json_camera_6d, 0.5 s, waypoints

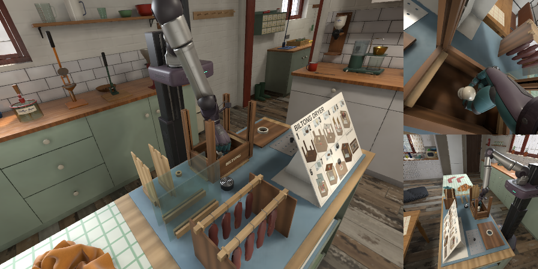R 89 73 895, -5 74 67, 56 58 -59, 19, tips 14 22 125, 16 68 125, 6 44 66, -10 40 59, -21 40 53. Base. Camera 597, -8 -86 -51
{"arm": {"position": [0.089, 0.073, 0.895], "rotation": [0.825, -0.352, 0.443, 0.564, 0.577, -0.591], "gripper": 0.019, "thumb": [0.014, 0.022, 0.125], "index": [0.016, 0.068, 0.125], "middle": [0.006, 0.044, 0.066], "ring": [-0.010, 0.040, 0.059], "little": [-0.021, 0.040, 0.053]}, "base": [0.000, 0.000, 0.000]}

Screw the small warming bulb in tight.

{"arm": {"position": [0.084, 0.073, 0.895], "rotation": [0.702, 0.307, -0.642, -0.668, 0.596, -0.446], "gripper": 0.004, "thumb": [0.017, 0.045, 0.119], "index": [0.018, 0.049, 0.119], "middle": [0.006, 0.045, 0.063], "ring": [-0.010, 0.041, 0.057], "little": [-0.021, 0.041, 0.051]}, "base": [0.000, 0.000, 0.000]}
